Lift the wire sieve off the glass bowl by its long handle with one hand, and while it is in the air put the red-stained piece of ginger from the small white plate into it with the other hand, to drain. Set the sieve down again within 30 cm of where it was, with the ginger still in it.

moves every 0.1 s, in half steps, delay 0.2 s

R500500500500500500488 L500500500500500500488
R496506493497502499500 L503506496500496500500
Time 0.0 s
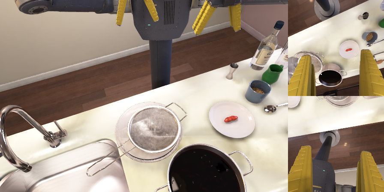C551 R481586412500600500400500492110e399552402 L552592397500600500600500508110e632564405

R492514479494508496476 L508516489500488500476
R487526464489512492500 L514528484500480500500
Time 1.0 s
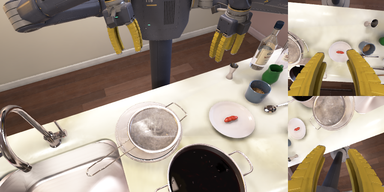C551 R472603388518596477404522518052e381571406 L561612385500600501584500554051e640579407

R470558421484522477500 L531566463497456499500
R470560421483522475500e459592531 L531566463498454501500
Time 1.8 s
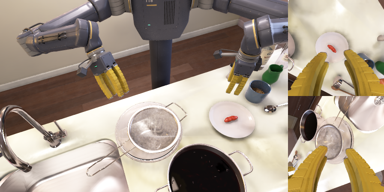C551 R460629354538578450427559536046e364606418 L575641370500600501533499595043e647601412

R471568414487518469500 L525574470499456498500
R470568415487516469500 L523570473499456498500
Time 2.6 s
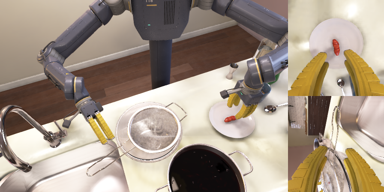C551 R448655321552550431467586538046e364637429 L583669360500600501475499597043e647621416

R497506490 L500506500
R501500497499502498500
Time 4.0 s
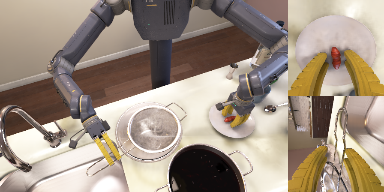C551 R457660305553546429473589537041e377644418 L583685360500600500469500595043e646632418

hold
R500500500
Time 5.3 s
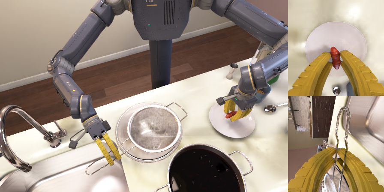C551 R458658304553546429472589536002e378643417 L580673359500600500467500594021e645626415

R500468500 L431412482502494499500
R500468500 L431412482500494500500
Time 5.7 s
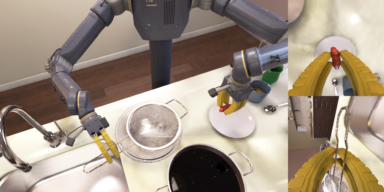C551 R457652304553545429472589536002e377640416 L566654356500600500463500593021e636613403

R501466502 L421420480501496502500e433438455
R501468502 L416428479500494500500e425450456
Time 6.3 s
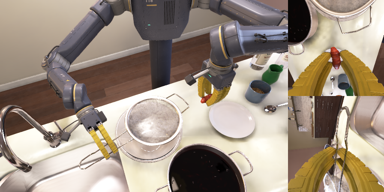C551 R457642304553546429472589536002e376635414 L541629350500600500458500591021e614594389

R500480500 L394486474
R500484500 L391494473500496500500
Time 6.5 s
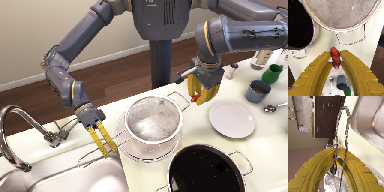C551 R457639304553545429473589536002e376634413 L531624347500600500456500590021e605588385

R500488500 L394500474498494501500e393500481
R500492500 L401512475
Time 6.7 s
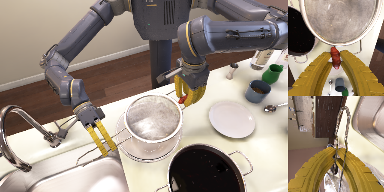C551 R457637304553545429473589536002e376633413 L519623344500600501455500589021e593586382

L413522478498496501500
L435524485498496501500
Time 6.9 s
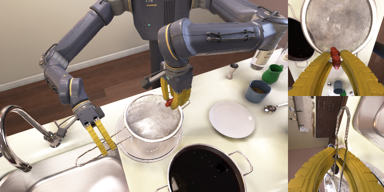C551 R457635304553545428473589536002e376632413 L508622342501600501453500588021e582585380

L457522490
L479516493
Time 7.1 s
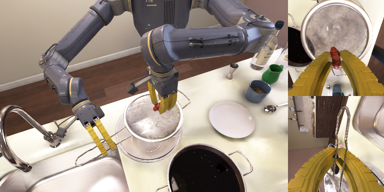C551 R457635304553545429473589536002e376632412 L498624339500600501452500588021e572586379

hold
hold
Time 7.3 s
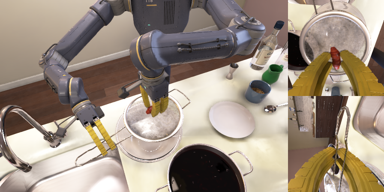C551 R457635304553545429473589536002e376632412 L493627338500600500451500587021e567587378

hold
hold
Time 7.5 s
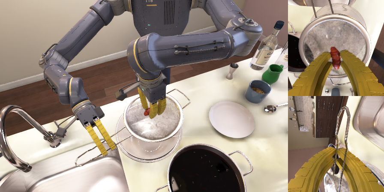C551 R457635304553545429473589536002e376632412 L492628338500600500451500587021e566588378

L502516499
L502536499
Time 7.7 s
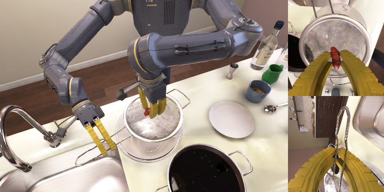C551 R457635304553545429473589536002e376632412 L492628338500600500451500587021e566588378

L502558499
L502568499e505556497
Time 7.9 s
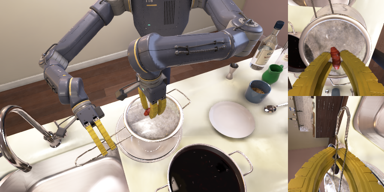C551 R457635304553545429473589536002e376632412 L492629338500600500451500587021e566589378

L502566499
L502554499
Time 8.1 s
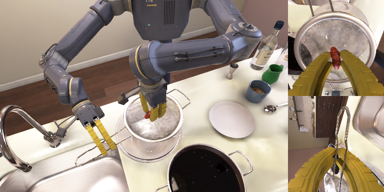C551 R457635304553545429473589536002e376632412 L492634338500600500451500587021e567593378

L500536500
L500522500500498500511
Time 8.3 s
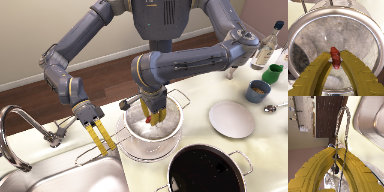C551 R457635304553545429473589536002e376632412 L493642337500600500451500587021e567599378

hold
L500502500500500500500
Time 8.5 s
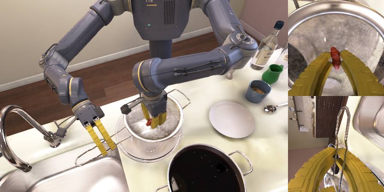C551 R457635304553545429473589536002e376632412 L493646337500600500451500587021e568602378

hold
hold
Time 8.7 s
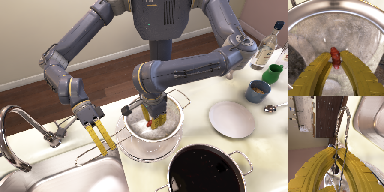C551 R457635304553545429473589536002e376632412 L493647337500600500450500587023e568603378

hold
L500472500
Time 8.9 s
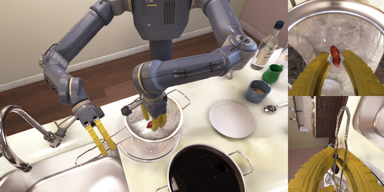C551 R457635304553545429473589536002e376632412 L493647337500600500450500587033e568603378

L500442500500500500540
L500414500500500500540
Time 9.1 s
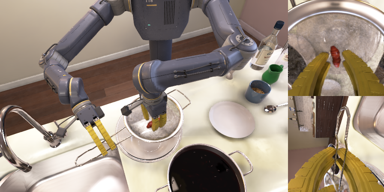C551 R457635304553545429473589536002e376632412 L493647337500600500450500587033e568603378

R501502502 L504402503500500500540e496432502
R501514502 L525406510500500500540e520440504
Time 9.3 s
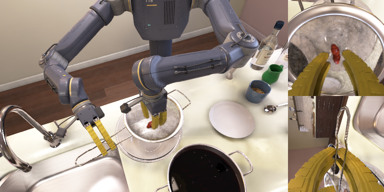C551 R457635304553545429473589536002e376632412 L493641337500600500450500587033e567598378

R500530500 L551424522500500500529
R500548500 L579452530
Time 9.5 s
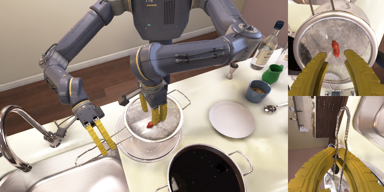C551 R457635304553545429473589536002e376632413 L493631337500600500450500587051e567591378

R500560500 L591480536
R500568500 L592496538
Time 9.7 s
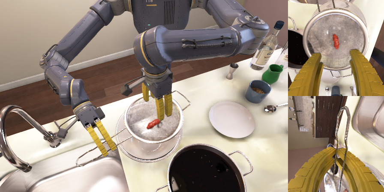C551 R457638304553545429473589536002e376633413 L498623340500600499450500587074e572586379

R500568500 L583498533
R501560502 L566500526e564508513
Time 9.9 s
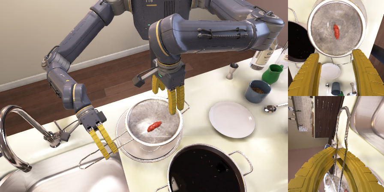C551 R457644304553545429473589536002e376637414 L508620343500600499450501587081e583584380

R501548502 L547500519e546510511
R500532500 L525502510
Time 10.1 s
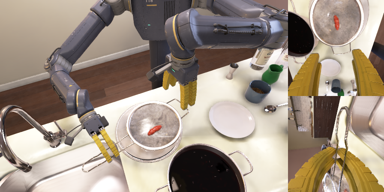C551 R458652304553545429473589536002e377640416 L517620347500600499450501587081e592585382

R498522501500500500539
hold
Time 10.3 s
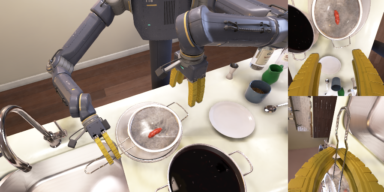C551 R458657304553545428473589536002e378643417 L522620349500600499450501587081e597586383

R500504500
hold
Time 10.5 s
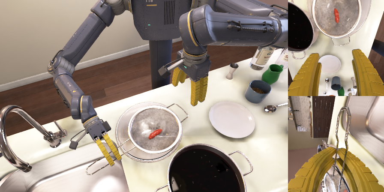C551 R458660304554545428473589536002e378644417 L523620350500600499450500587081e599586383

hold
hold
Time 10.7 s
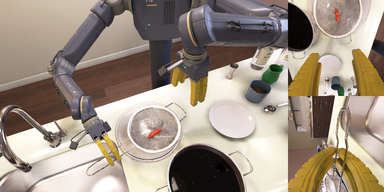C551 R457660304554545428473589536002e378644417 L523620349500600500450500587081e598586383

hold
hold
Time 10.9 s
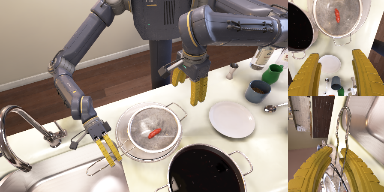C551 R458660304553545429473589536027e378644417 L523620349500600500450500587081e598586383

hold
hold
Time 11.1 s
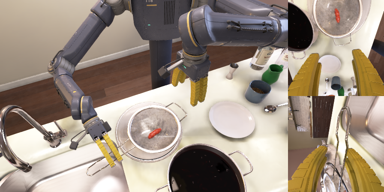C551 R458660304553545429473589536046e378644417 L523620349500600500450500587081e598586383

R489500514
R476500532
R461496548
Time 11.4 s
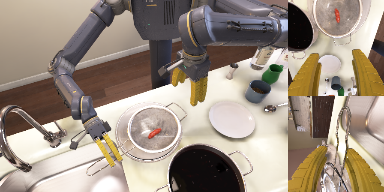C551 R458660304553545429473589536046e378644417 L523620349500600500450500587081e598586383

R458488556
R464460549 L501500502
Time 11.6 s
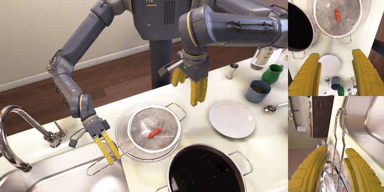C551 R455660307553545428473589536046e375644420 L523620349500600500450500587081e598586383

R473432536
R484418521
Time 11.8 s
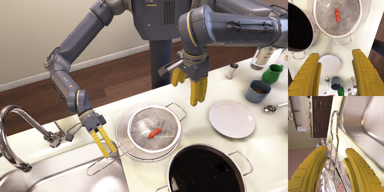C551 R451659313553545428473589536046e370643425 L523620349500600500450500587081e598586383

R492422511502500499534
R495436504
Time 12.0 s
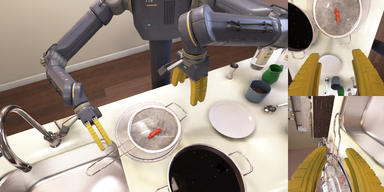C551 R448652317553545428473589536046e366640428 L523620350500600500450500587081e598586383

R499454503
R499476503
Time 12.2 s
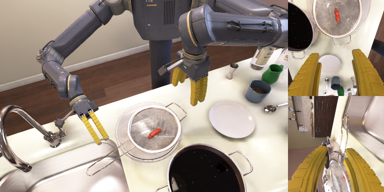C551 R446644318553545428473589536046e364635428 L523620350500600500450500587081e598586383

hold
hold
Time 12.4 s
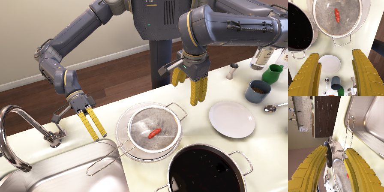C551 R446639319553545428473589537050e363633427 L523620350500600500450500587081e598586383

hold
hold
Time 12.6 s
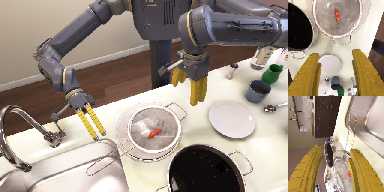C551 R446637319553545428473589537075e363632427 L523620350500600500450500587081e598586383

hold
hold
